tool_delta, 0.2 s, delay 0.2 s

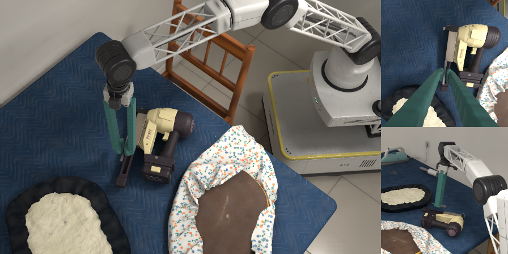R -189 1524 819, -2 99 -10, 98 0 -21, 7. Camera 2419, 2 86 51, 100 -2 0

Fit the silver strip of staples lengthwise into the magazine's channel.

R485511519499499501501
